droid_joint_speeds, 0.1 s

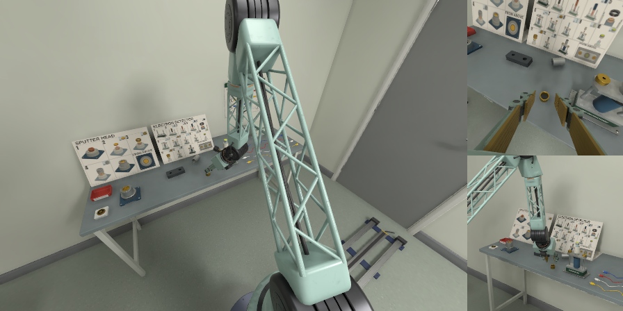R joints 15 43 130 140 36 7, 801 -77 84, 62 22 -75, 34 -94 0, 55. Torso joints 153. Base. Camera 57 168 776, 69 -39 -61, -49 -87 0

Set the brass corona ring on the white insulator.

[-0.01, 0.01, 0.01, 0.02, 0.01, -0.02, 0.69, 0.000, 0.000, 0.000, 0.00]
